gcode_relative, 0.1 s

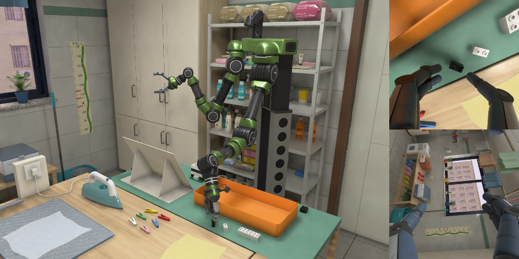R 609 -352 515, 97 -24 0, 0 0 100, 106, tips 0 -63 146, 12 61 147, -12 61 147. L 504 631 53, -1 -1 -100, -4 100 -1, 46, tips 0 32 145, 12 -31 147, -12 -31 147. Base. Camera 895 1832 840, -24 -93 -29, -97 25 0

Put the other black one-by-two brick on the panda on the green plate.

T1 G91 G1 X0.0 Y0.0 Z0.0 A0.0 B0.0 C0.0 S106.3
T2 G91 G1 X0.0 Y0.0 Z0.0 A0.0 B0.0 C0.0 S45.9
